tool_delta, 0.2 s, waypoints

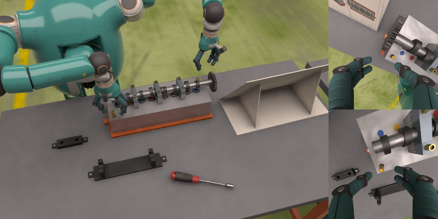R -200 844 673, 3 100 1, 100 -3 -2, 49, tips 0 -34 145, 12 33 147, -12 33 147. L 162 820 891, -3 100 -3, -79 -4 -61, 50, tips 0 34 145, 12 -33 146, -12 -33 147. Base. Camera 991, -1 78 62, 100 1 0

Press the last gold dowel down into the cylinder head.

R504521498502499500501t500500500i500501500m500500500 L500500500500500500501t500500500i500500500m500500500 B500500500
